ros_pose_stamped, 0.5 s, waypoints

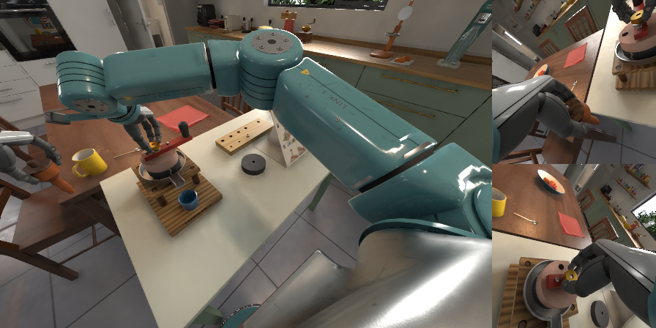R 615 -45 203, 0 0 -100, 86 -50 0, 23, tips 17 28 124, 21 65 124, 4 66 124. L 681 197 193, 0 0 -100, -82 57 0, 46, tips 15 -14 124, 21 -74 125, 4 -76 125. Base. Camera 163 -47 493, 57 -41 -71, -59 -81 0
right_pose: {position: {x: 0.6155, y: -0.0452, z: 0.2031}, orientation: {x: 0.867, y: 0.499, z: 0.000, w: 0.001}}
right_gripper: {position: 0.0231}
right_thumb: {thumb_x: 0.0166, thumb_y: 0.0275, thumb_z: 0.1238}
right_index: {index_x: 0.0214, index_y: 0.0648, index_z: 0.1241}
right_middle: {middle_x: 0.0042, middle_y: 0.0664, middle_z: 0.1243}
left_pose: {position: {x: 0.6808, y: 0.1974, z: 0.1934}, orientation: {x: 0.463, y: -0.886, z: 0.000, w: 0.001}}
left_gripper: {position: 0.0458}
left_thumb: {thumb_x: 0.0150, thumb_y: -0.0143, thumb_z: 0.1243}
left_index: {index_x: 0.0209, index_y: -0.0744, index_z: 0.1252}
left_middle: {middle_x: 0.0042, middle_y: -0.0756, middle_z: 0.1251}
base: {forward: 0.0000, left: 0.0000, turn_left: 0.000}

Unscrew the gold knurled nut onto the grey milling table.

right_pose: {position: {x: 0.6125, y: -0.0469, z: 0.2035}, orientation: {x: 0.501, y: 0.866, z: 0.002, w: 0.002}}
right_gripper: {position: 0.0082}
right_thumb: {thumb_x: 0.0157, thumb_y: 0.0321, thumb_z: 0.1231}
right_index: {index_x: 0.0215, index_y: 0.0632, index_z: 0.1243}
right_middle: {middle_x: 0.0043, middle_y: 0.0649, middle_z: 0.1239}
left_pose: {position: {x: 0.6809, y: 0.1971, z: 0.1936}, orientation: {x: 0.463, y: -0.886, z: 0.000, w: 0.001}}
left_gripper: {position: 0.0309}
left_thumb: {thumb_x: 0.0171, thumb_y: -0.0413, thumb_z: 0.1184}
left_index: {index_x: 0.0197, index_y: -0.0573, index_z: 0.1212}
left_middle: {middle_x: 0.0039, middle_y: -0.0658, middle_z: 0.1229}
